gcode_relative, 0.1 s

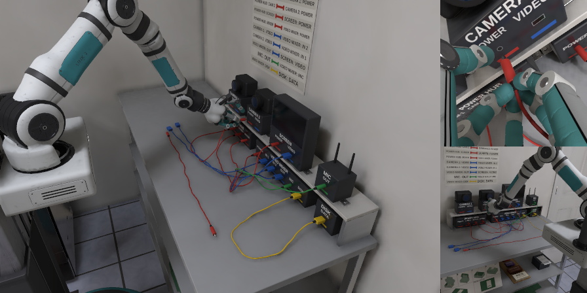R 722 241 157, 84 -3 -54, -54 1 -84, 30, tips 0 -44 147, 10 -1 147, 6 10 148, -7 11 149, -7 -1 146. Base. Camera 206 -791 755, 34 78 -53, 92 -40 0

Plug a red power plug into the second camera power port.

G91 G1 X3.7 Y0.7 Z-1.3 A-0.6 B-0.3 C-0.5 S14.7
